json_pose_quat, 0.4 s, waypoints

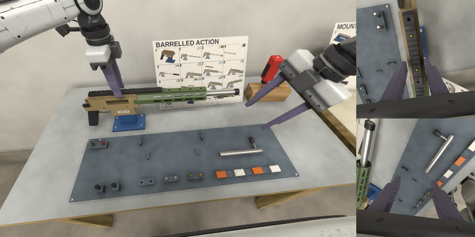R 400 -264 1023, 16 34 -92, -90 -32 -28, 66. L 580 158 999, 0 0 -100, 100 0 0, 38. Base. Head -6 51. Camera 146 -8 1345, 63 -7 -78, -10 -99 0
{"right": {"position": [0.400, -0.264, 1.023], "rotation": [0.191, -0.813, 0.550, 0.030], "gripper": 0.066}, "left": {"position": [0.580, 0.158, 0.999], "rotation": [0.001, -0.708, -0.706, 0.002], "gripper": 0.038}, "base": [0.000, 0.000, 0.000], "head": [-0.103, 0.888]}

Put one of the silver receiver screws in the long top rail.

{"right": {"position": [0.399, -0.265, 1.023]}, "left": {"position": [0.541, 0.137, 1.009], "gripper": 0.022}}
